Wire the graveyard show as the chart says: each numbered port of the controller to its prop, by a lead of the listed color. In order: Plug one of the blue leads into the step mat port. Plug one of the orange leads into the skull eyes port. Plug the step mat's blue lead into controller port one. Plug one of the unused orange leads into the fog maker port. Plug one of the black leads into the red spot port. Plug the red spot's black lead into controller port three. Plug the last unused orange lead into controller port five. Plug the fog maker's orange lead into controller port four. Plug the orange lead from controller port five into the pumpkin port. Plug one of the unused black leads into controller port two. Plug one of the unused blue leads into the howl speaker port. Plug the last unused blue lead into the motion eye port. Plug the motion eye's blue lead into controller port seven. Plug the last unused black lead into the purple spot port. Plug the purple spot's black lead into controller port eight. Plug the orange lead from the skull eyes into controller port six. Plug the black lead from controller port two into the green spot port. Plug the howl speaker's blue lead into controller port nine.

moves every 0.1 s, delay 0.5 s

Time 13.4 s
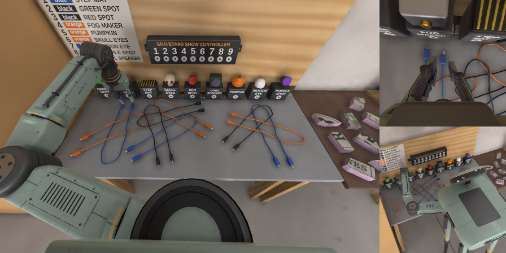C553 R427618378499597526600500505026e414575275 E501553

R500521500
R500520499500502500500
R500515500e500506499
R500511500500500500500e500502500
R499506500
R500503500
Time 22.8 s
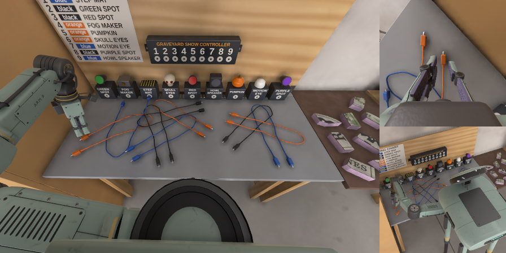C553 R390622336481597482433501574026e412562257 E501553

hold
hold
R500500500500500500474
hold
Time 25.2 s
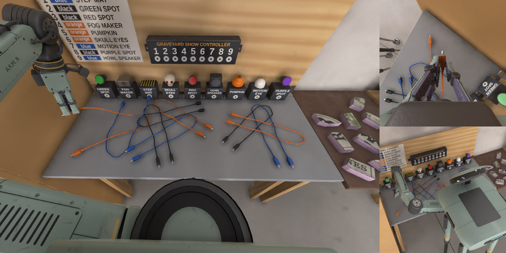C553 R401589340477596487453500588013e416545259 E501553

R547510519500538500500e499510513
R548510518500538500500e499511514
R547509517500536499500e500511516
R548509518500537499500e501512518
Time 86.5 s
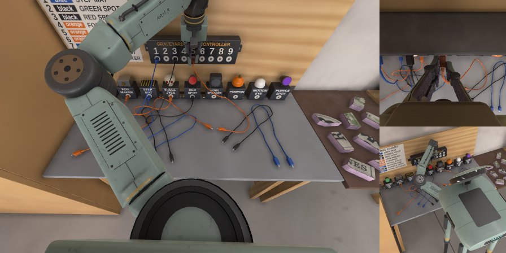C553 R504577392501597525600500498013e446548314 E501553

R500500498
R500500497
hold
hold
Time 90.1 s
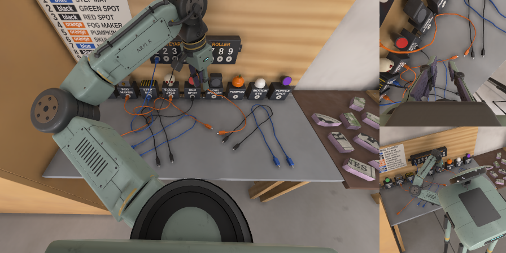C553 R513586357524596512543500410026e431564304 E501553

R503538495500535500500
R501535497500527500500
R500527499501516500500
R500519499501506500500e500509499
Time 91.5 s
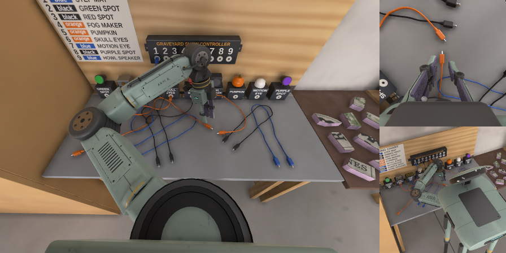C553 R518617350521596484443499418026e434583309 E501553

R500517500
R499512500e499503498
R500506500
R500502500
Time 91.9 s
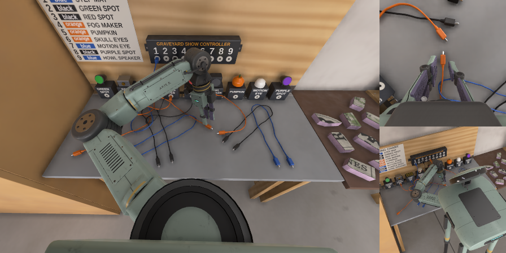C553 R519623350521597485442500418026e435587309 E501553

R500501500
hold
R500500500500500500474
R500500500
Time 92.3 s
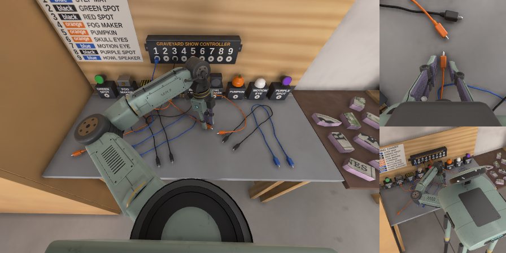C553 R519629350521597485442500418026e434589308 E501553

hold
hold
hold
hold
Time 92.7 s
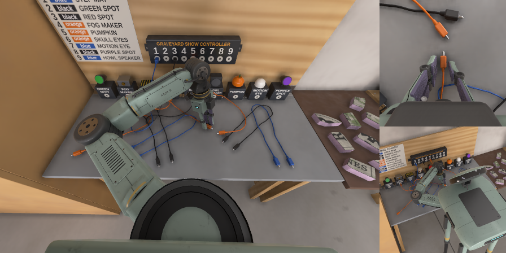C553 R519629350521597485442500418025e434590308 E501553

hold
hold
R500492500
R500482500500498500500
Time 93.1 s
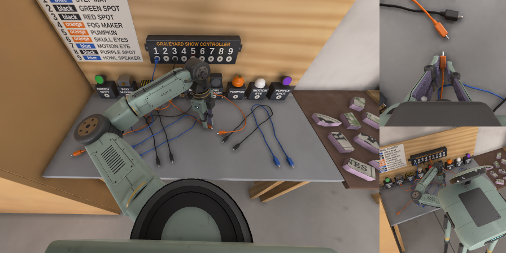C553 R519629350521597485442500418013e434590308 E501553

R499470501500487500500
R497463502500475500500e494479496
R495464504500466500500e489476490
R493467506500460499500e488475488
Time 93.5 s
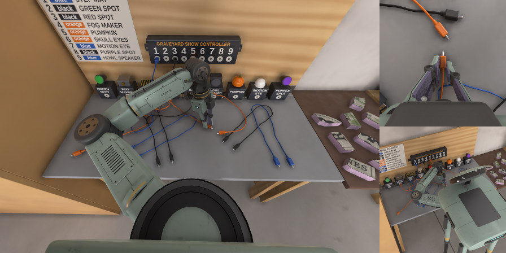C553 R519628350521597485442500418013e434589308 E501553

R491472506500457499500
R490473507500455499500
R490474508500456500500
R488476509500455500500e494472489
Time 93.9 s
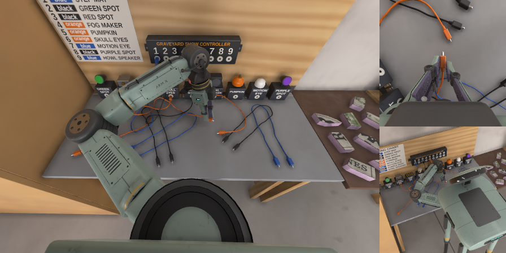C553 R518614351525597493473500404013e432581306 E501553

R487478509500456499500e496469489
R485478510500456499500e498467489
R483478510500457500500e502468492
R482476512500457500500e505466493
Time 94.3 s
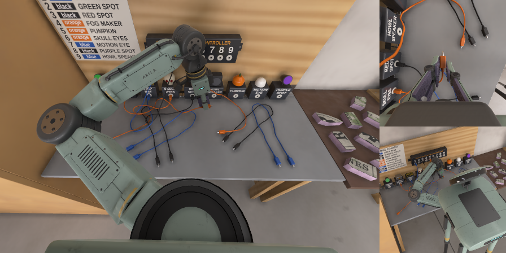C553 R514600354524597510537500407013e427570301 E501553

R479472515501458500500
R476469519501463500500
R476470531500478500500
R478475543e515487513
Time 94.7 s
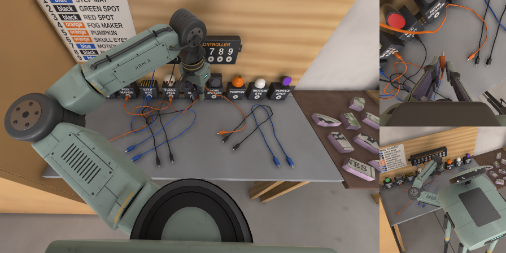C553 R507592359513596523586500450013e426557296 E501553

R487489546e516494518
R496501540
R500505530
R501504518
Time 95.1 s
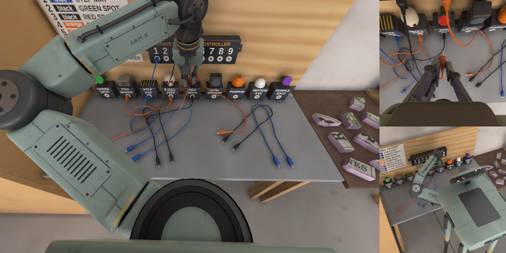C553 R497579368501596527600500498013e430545296 E501553

R500502508
hold
hold
hold
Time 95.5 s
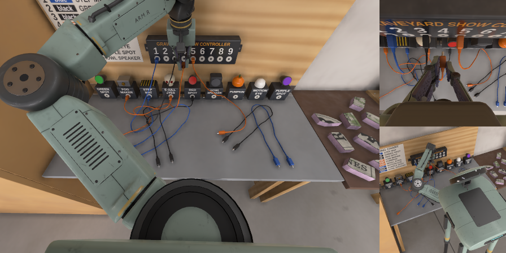C553 R494577385501597526600500499013e437544303 E501553

R501500500
hold
hold
hold
R500500504500499500500
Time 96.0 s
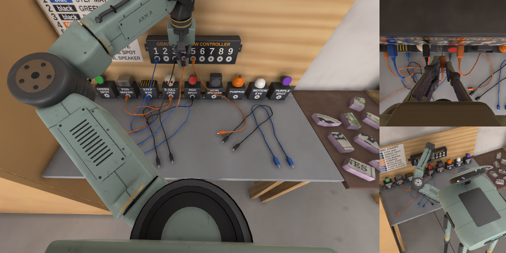C553 R494577387500596527600500499013e437545305 E501553

R501500508
R501500509
R500499508
R500499508
R500500508
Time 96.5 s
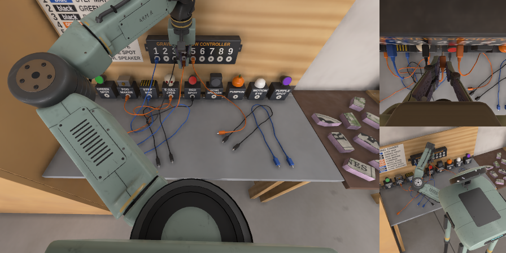C553 R494577387500596527600500499013e438545305 E501553

R501500508
R501500509
R501500509
R500500509
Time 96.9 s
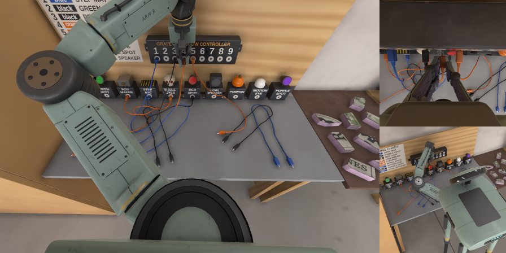C553 R494577391500596526600500500013e440545308 E501553

hold
hold
R501500501e498496496
R501500498
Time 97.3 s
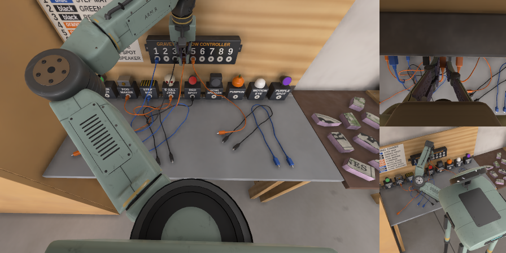C553 R494577393500597525600500500013e442546310 E501553

R500500497
hold
hold
R500499500500500500500
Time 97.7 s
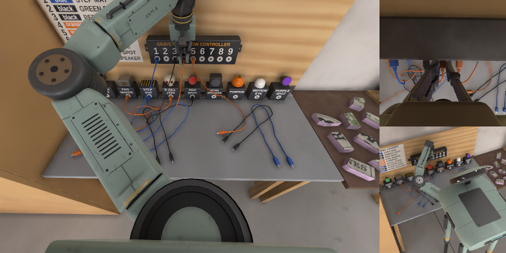C553 R494577393500597525600500499013e442545309 E501553

hold
hold
hold
R500499499500500500513
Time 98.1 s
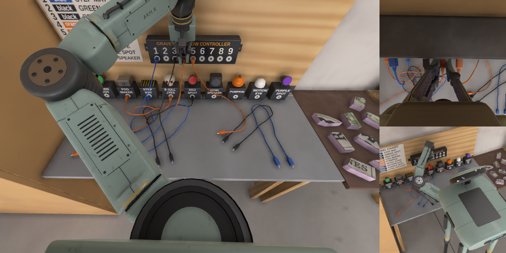C553 R494577393500596527600500500013e441545308 E501553

hold
hold
R500501500
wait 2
R500498498
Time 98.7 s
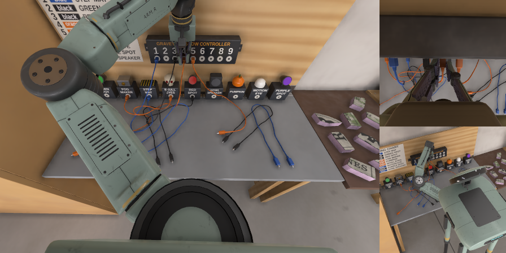C553 R494577393500596527600500500020e441545308 E501553

R500492494499500500500
R500487485
R500486469
R499489455e480492473
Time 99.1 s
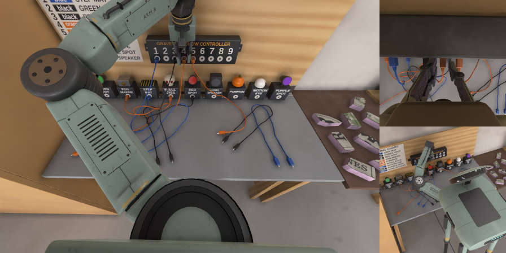C553 R494577393500596527600500500026e441545308 E501553

R499494447e477493467
R499498443e477497466
R499499441e478501467
R499499446e482501470
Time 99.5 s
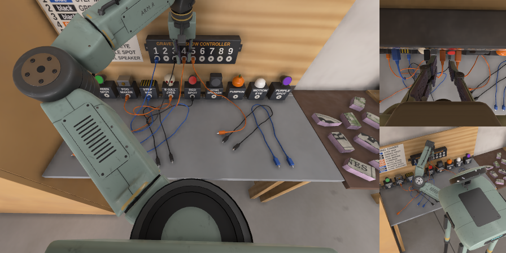C553 R494573385500596527600500500026e438543304 E501553

R500500455e486501475
R500501465
R500501477
R500500487
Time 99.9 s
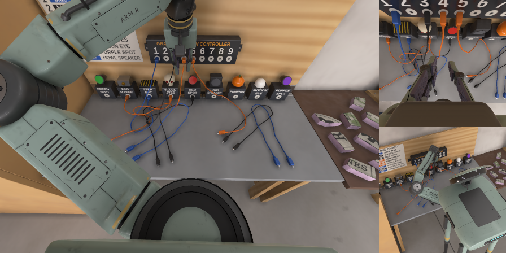C553 R494571361500596528600500500026e428541289 E501553

R500500494
hold
hold
hold
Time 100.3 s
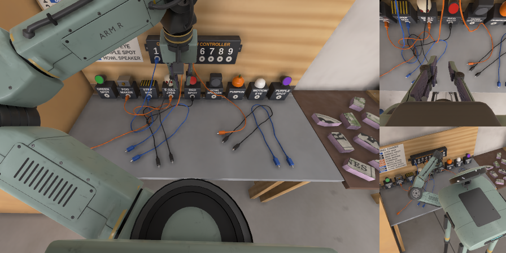C553 R494571346500596528600500500026e423542281 E501553

hold
R500500501
R499500501 B500499500
R498500502 B499498500
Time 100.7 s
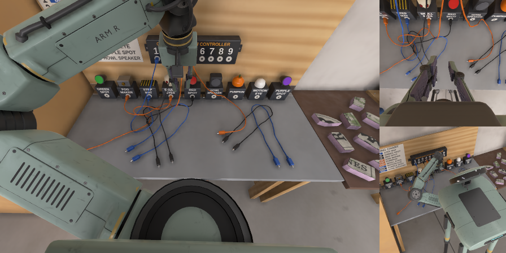C553 R494571344500596527600500500026e423542280 E501553

R496500503 B497496500
R495500504 B495495500
R494500505 B495494500
R493500506 B494492500
R492500507 B493491500
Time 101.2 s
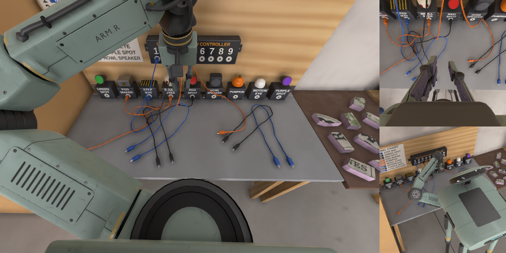C553 R493571345500596526600500500026e423542280 E501553

R491500507 B493491500
R489500508 B492490501
R489500510 B491489501
R489499510e499500498 B490488500
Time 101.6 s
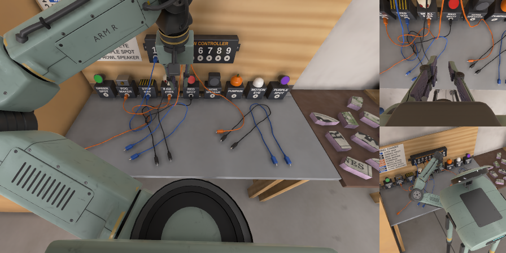C553 R491571347500596527600500499026e423543280 E501553

R489499509 B490488500
R488500510 B490487500
R488501511 B490487501
R488500511 B490487501
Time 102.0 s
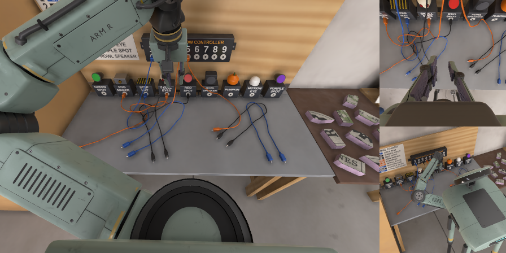C553 R487571350500596526600500500026e423545279 E501553

R487500510 B490487500
R488500510 B490487500
R488500510 B491488500
R488500509 B491488500
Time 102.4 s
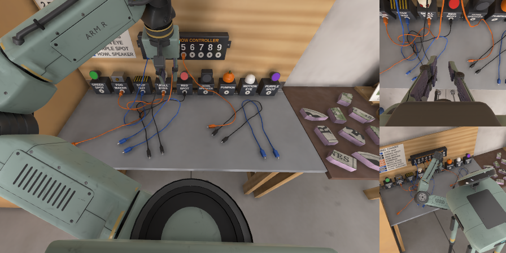C553 R482571355500596526600500500026e422546279 E501553

R489500508 B491489500
R491500508 B492490501
R491500508e501497499 B493491501
R492500507e501497499 B494492500
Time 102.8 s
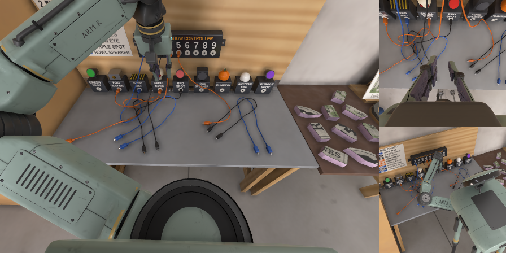C553 R476571359500596526600500500026e422547280 E501553

R493500505 B494493500
R495500504 B495494500
R495501504 B496495500
R497500503 B497497500
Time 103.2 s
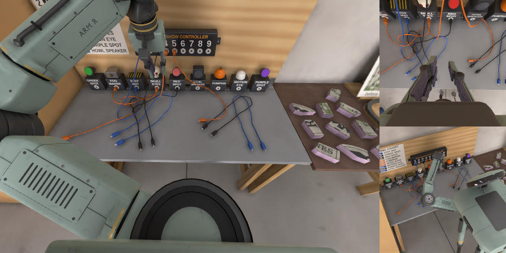C553 R472571363500596526600500500026e422548281 E501553

hold
B500499500
hold
R500500501
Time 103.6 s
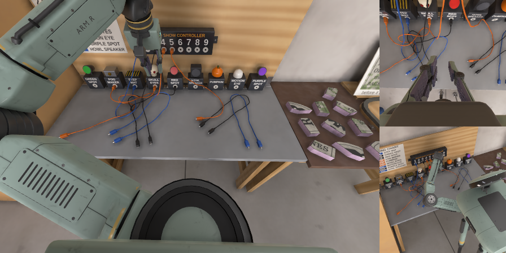C553 R469571365500596527600500500026e422548281 E501553

hold
hold
hold
R505504500500496500500
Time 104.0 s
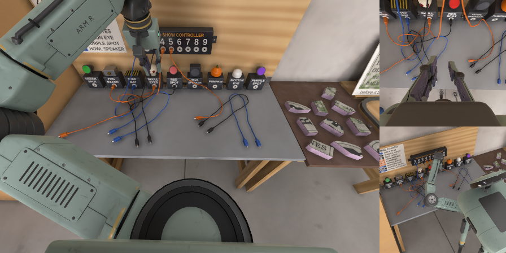C553 R468571366500596527600500500026e421548281 E501553

R511509499500490500500
R518516498500479500500
R523521498500469500500e510486510
R525522498500463500500e515481514
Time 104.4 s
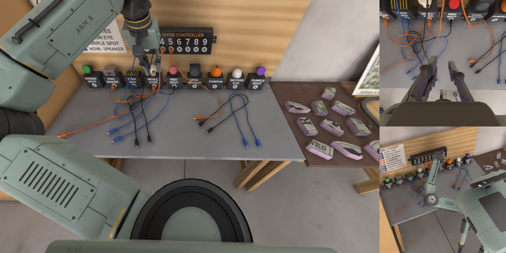C553 R468571366500596527600500500026e421548281 E501553

R525521497500459500500e519481519
R525521497500457500500e522482522
R524521497500457500500e523487525
R524521497500456499500e520503531
